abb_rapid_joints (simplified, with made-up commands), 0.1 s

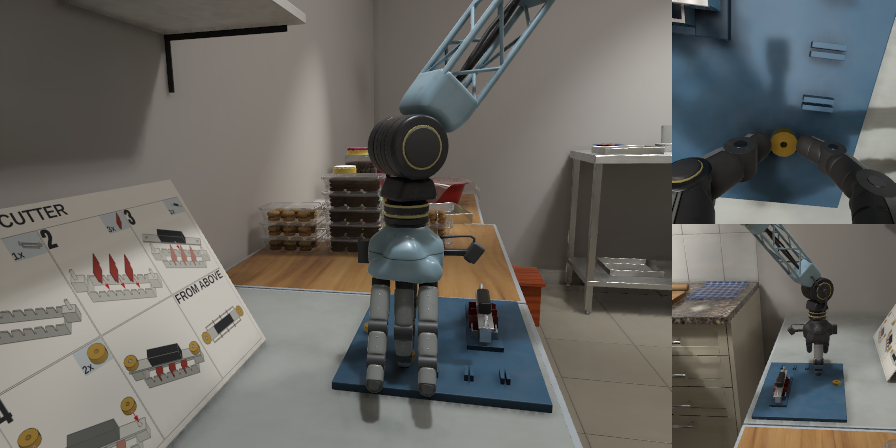R joints 16 56 16 87 -22 40 -60, 810 -76 36, 0 -1 -100, 34 94 -1, 22, tips 0 -24 176, 30 123 158, 0 21 178, -30 121 161. Torso joints 478. Camera 1005 537 334, -16 -97 -19, -99 17 -2
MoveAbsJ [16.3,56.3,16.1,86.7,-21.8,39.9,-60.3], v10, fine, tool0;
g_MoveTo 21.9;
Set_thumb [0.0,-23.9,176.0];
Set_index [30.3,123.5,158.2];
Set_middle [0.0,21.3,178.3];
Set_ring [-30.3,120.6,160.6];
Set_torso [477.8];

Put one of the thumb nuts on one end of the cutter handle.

MoveAbsJ [16.3,56.2,16.1,86.8,-21.8,39.9,-60.2], v10, fine, tool0;
g_MoveTo 6.2;
Set_thumb [0.0,-17.0,173.4];
Set_index [30.3,115.7,164.4];
Set_middle [0.0,9.9,173.8];
Set_ring [-30.3,112.8,166.5];
